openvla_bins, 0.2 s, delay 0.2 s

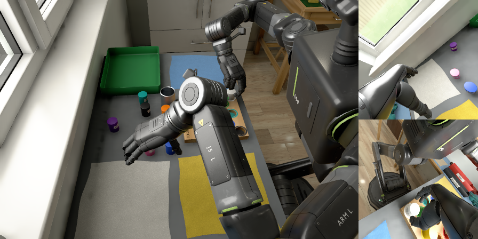R 201 -118 947, -1 67 74, 54 63 -56, 46, tips 15 16 124, 23 77 126, 6 77 125, -10 39 64, -21 39 59. L -61 79 618, 0 68 74, 100 -1 1, 96, tips 15 12 123, 21 -106 124, 4 -106 125, -13 -107 122, -28 -104 102. Base. Camera 687, 0 -67 -74

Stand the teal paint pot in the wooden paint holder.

117 120 118 128 140 140 125 128 128 128 128 129 128 128 129 128 128 128 128 128 128 128 128 128 128 128 128 128 255 128 128 128 128 128 128 128 128 128 128 128 128 128 128 128 128 128 128
